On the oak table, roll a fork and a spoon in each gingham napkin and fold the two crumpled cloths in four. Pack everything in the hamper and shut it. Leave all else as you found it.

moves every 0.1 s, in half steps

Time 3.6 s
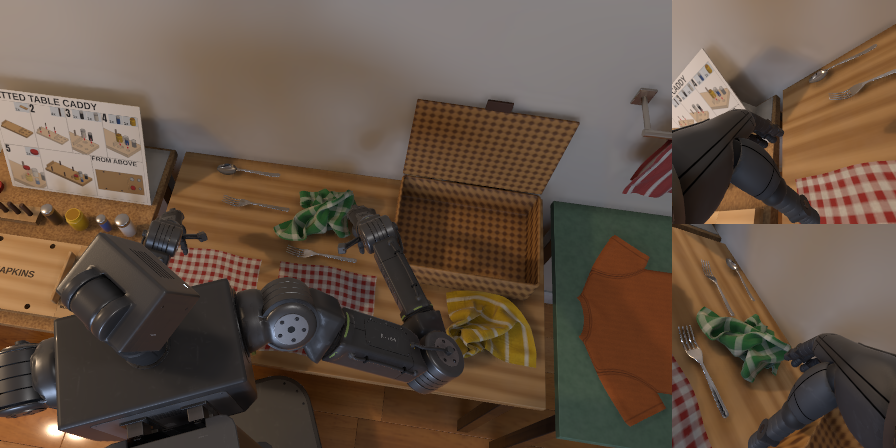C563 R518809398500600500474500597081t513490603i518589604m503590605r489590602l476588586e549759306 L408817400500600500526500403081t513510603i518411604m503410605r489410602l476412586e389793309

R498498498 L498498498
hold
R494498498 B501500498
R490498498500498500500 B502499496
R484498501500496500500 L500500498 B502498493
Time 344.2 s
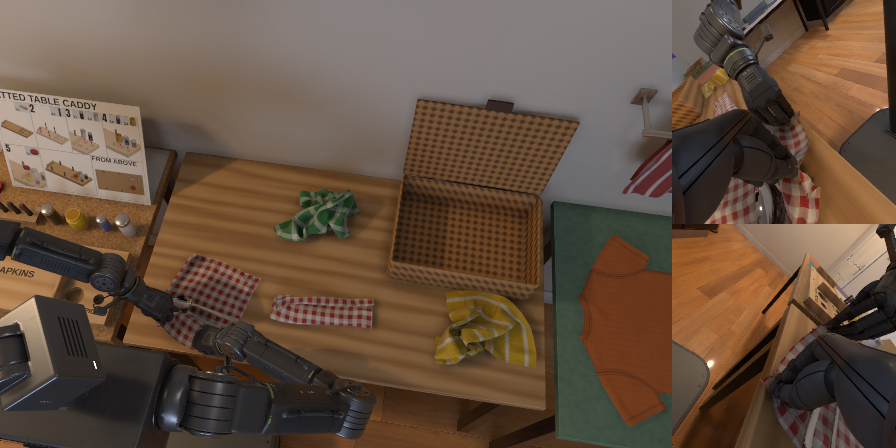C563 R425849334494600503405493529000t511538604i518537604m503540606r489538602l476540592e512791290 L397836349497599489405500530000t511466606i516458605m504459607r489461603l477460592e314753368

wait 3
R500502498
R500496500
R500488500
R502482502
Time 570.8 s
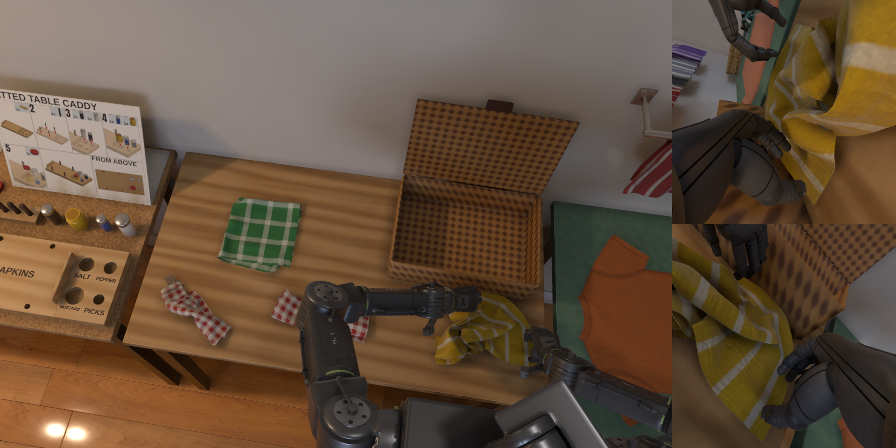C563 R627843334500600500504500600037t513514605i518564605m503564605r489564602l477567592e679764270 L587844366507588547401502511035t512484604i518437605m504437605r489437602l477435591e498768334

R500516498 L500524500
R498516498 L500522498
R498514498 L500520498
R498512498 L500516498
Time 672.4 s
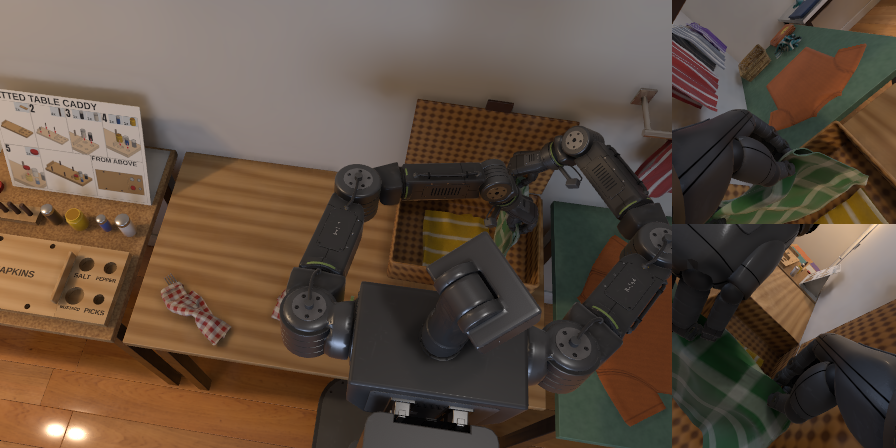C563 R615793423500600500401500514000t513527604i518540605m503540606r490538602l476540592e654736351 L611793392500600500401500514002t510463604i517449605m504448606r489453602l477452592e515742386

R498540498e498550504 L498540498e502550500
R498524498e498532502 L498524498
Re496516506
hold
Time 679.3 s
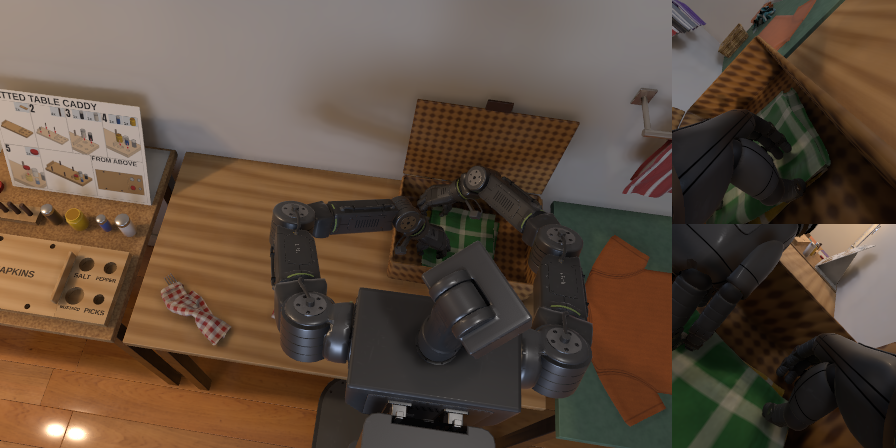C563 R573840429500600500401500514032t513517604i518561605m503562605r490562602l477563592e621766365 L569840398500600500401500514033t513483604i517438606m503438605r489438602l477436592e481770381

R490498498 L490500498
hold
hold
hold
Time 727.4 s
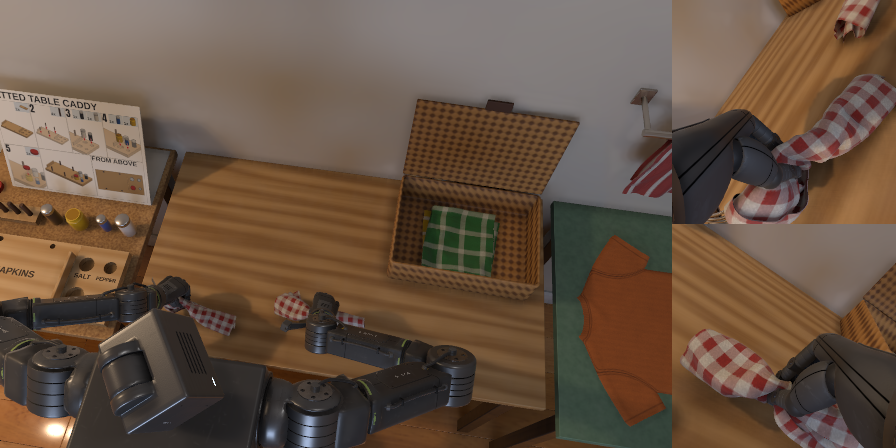C563 R492837356483598504524500597000t514529605i518542606m503541606r489539602l477540592e559768301 L408840364500600500441500419000t515469605i518456606m504460606r490463601l477460592e329764324

hold
L500496498
hold
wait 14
L500496498
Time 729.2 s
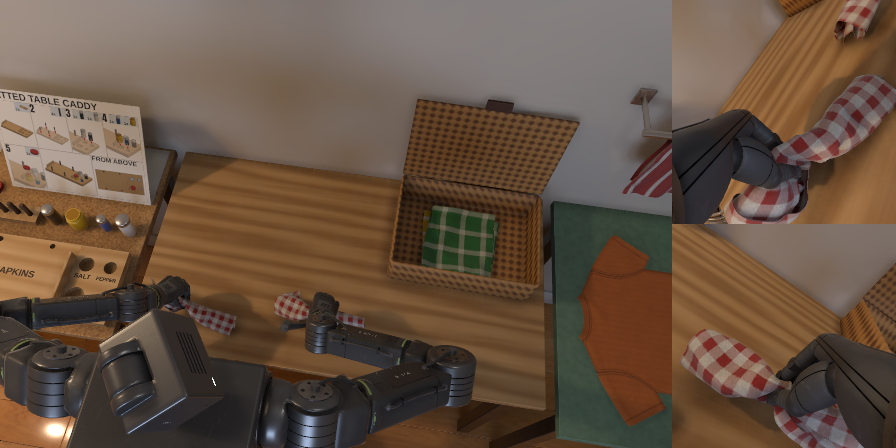C563 R492837356483598504524500597000t514529605i518542606m503541606r489539602l477540592e559768301 L408840364500600500441500419000t515469605i518456606m504460606r490463601l477460592e329764324

L500492498500500498500
L500488498498500496500
L500486500496500494500
L498484500496500492500
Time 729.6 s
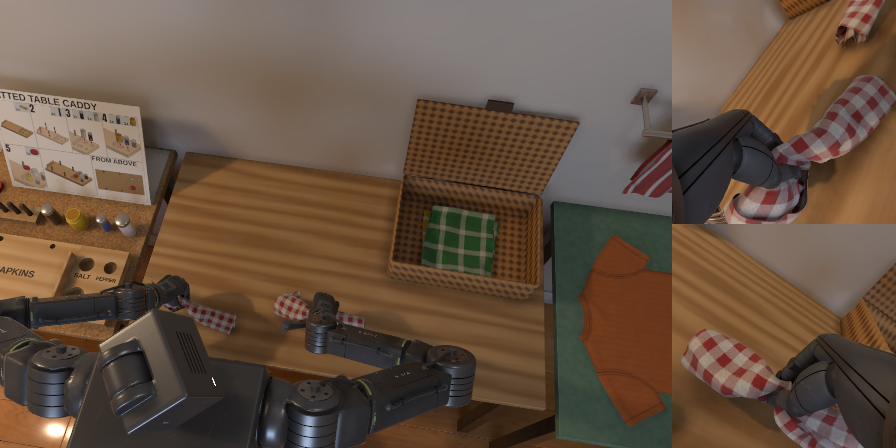C563 R492837356483598504524500597000t514529605i518542606m503541606r489539602l477540592e559768301 L408838364502600498441500419000t515469605i518456606m504460606r490463601l477460592e328763324

L498482500496500492500
L498482498496500492500
L500482498496500492500
L500482498496500492500
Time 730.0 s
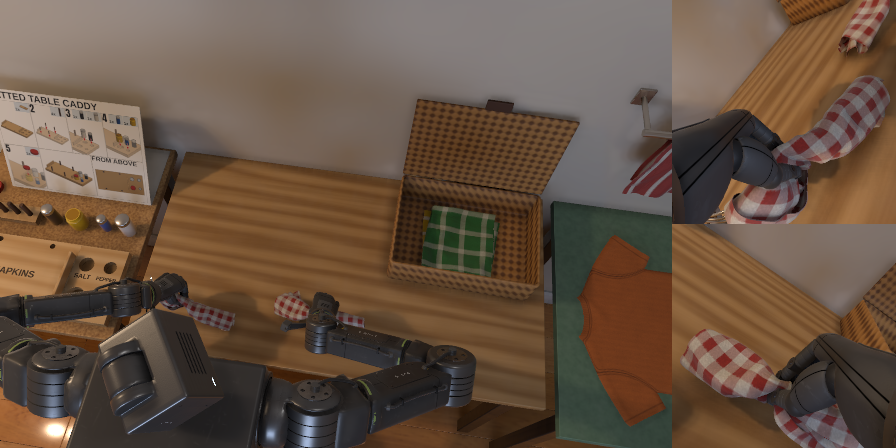C563 R492837356483598504524500597000t514529605i518542606m503541606r489539602l477540592e559768301 L408836364507600496441500419000t515469605i518456606m504460606r490463601l477460592e327760323

L498482498494500494500
L498484500496500494500
L500484500496500494500
L500488498
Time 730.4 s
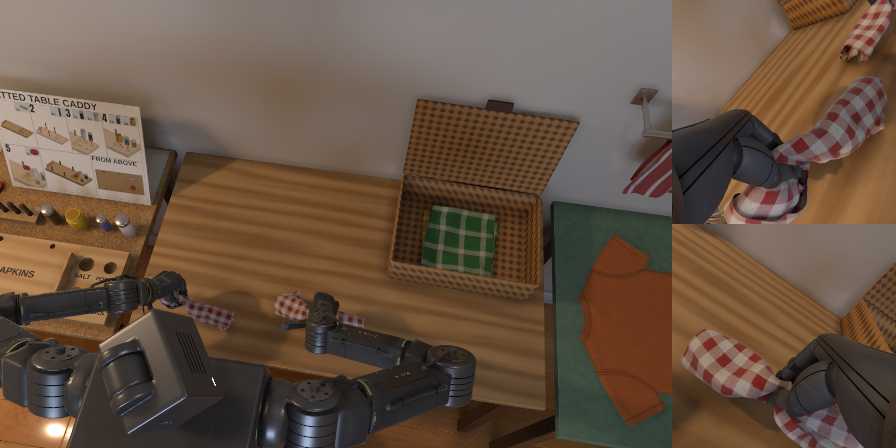C563 R492837356483598504524500597000t514529605i518542606m503541606r489539602l477540592e559768301 L408833364510599493441500419000t515469605i518456606m504460606r490463601l477460592e326758323

L500490498498500496500
hold
hold
hold
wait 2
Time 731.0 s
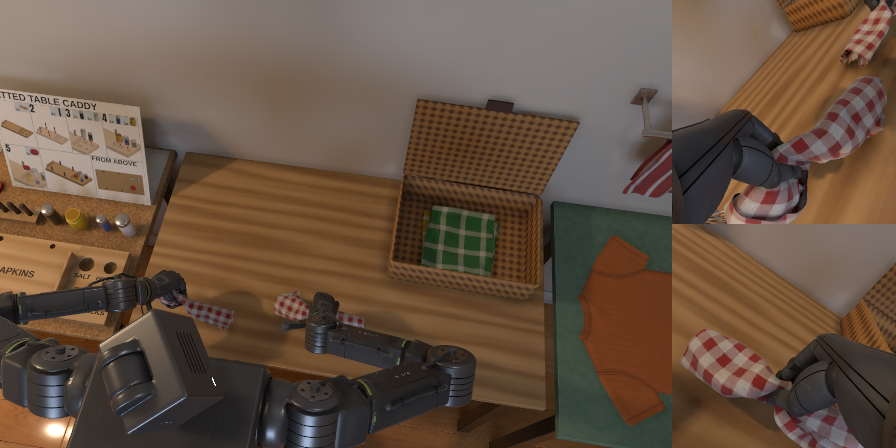C563 R492837356483598504524500597000t514529605i518542606m503541606r489539602l477540592e559768301 L408832364511599492441500419000t515469605i518456606m504460606r490463601l477460592e325757323

hold
hold
L500498498
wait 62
R500490502 L500490502500498500500
R500482508502500500500 L502482508500494498500
R501470516504500500500 L505472514502492496500
R501462522 L507464518502488496500
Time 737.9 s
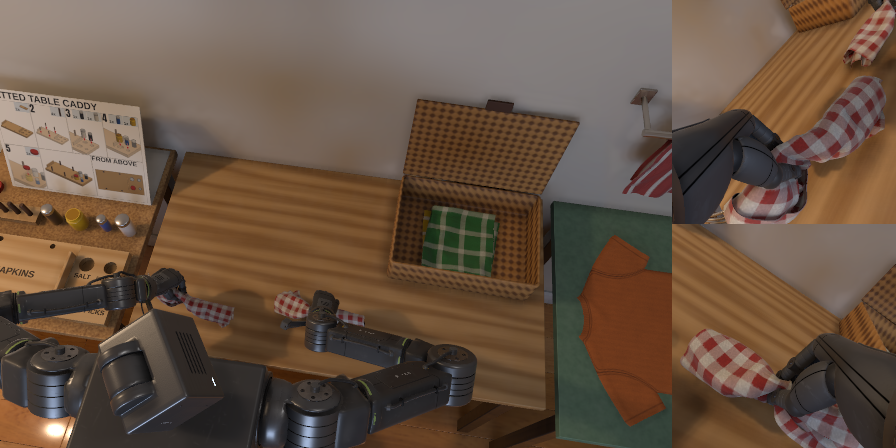C563 R492835357483598505524499597000t514529605i518542606m503541606r489539602l477540592e560767302 L408830365512599493443501418000t515469605i518456606m504460606r490463601l477460592e325757323

R501456524506498498500 L507460520504488496500
R501454524 L507458522504486496500
R501454524506498498500 L507458522504486494500
R501454526506498500500 L509458522504486494500
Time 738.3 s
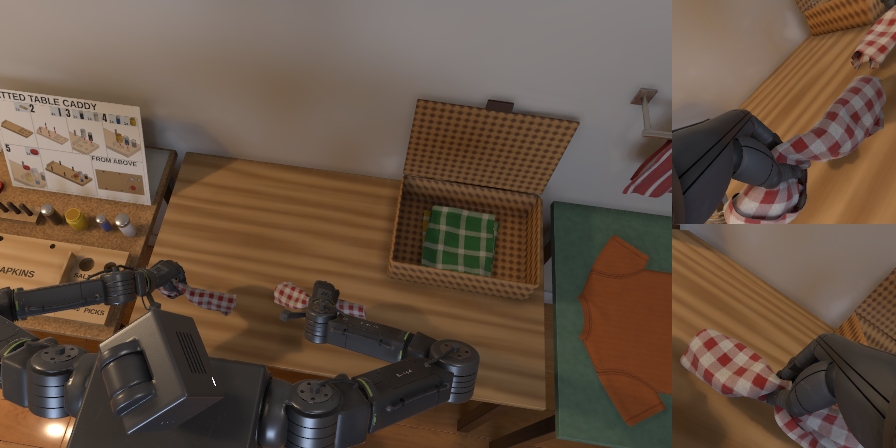C563 R493828361484598507523497597000t514529605i518542606m503541606r489539602l477540592e560765303 L409824369515599495449504414000t515468605i518456606m504460606r490463601l477460592e325756323

R501456528e503480516 L509460524504486494500
R501456530506500500500e503478518 L511462526504486496500
R501458530506500500500 L511464528504488496500
R501460532506498500500 L511466530504488496500
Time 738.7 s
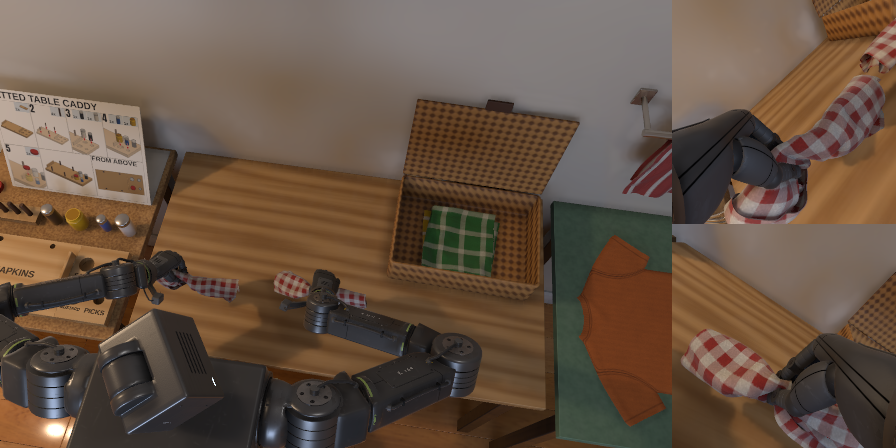C563 R493821366484598510523494597000t514529605i518542606m503541606r489539602l477540592e561762306 L411818373518598498456507411000t515468605i518456606m504460606r490464601l477460592e326755324

R502462534 L513468531504488496500
R502464536504498498500 L514470533504486496500
R502464538504498498500 L516470533504486496500
R502466538506498498500 L516472535504486498500
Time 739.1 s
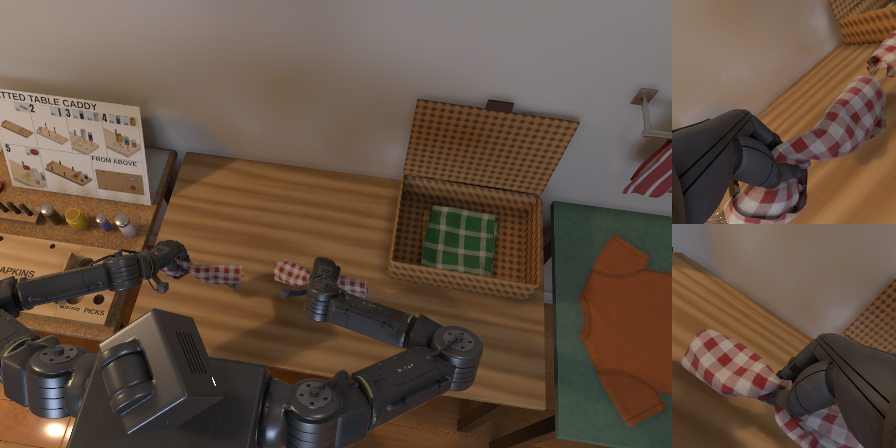C563 R493816372485598512522491597000t514530605i518542606m503541606r489539602l477540592e561759308 L413814379521598501462509408000t515468605i518456606m504460606r490464601l477460592e327756327

R502468538 L514472535504488498500
R500468538506498500500 L514474535504488498500
R500466540 L514474535504488496500e517502525
R500466538504498500500 L516474533504486496500
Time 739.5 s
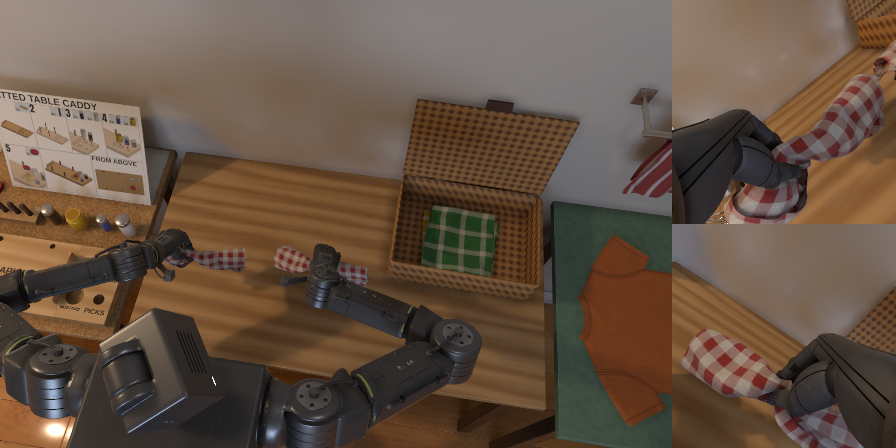C563 R493811379485598515521489597000t514530605i518542606m503541606r489539602l477540592e560758311 L415809385522597505469511406000t515468605i518456606m504460606r490464601l477460592e330757330

R500470536504498500500 L515474531504488496500
R499472532504498500500 L513476529504488498500
R501476528504498500500 L511480526504490498500
R501480522504498500500 L509484520
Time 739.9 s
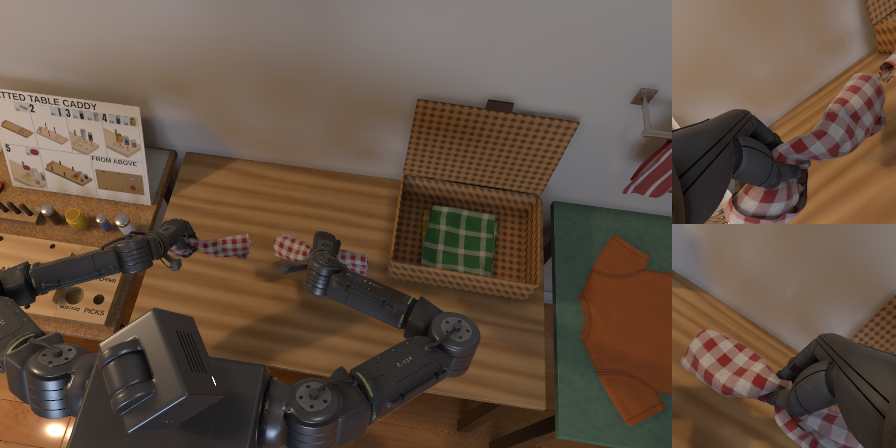C563 R493806384485598516520487597000t514530605i518542606m503542606r489539602l477540592e559756313 L418806390523597508476514404000t515468605i518456606m504460606r490464601l477460592e332758334

R501486512
L502494504500498500500
L500496500500498500500
hold
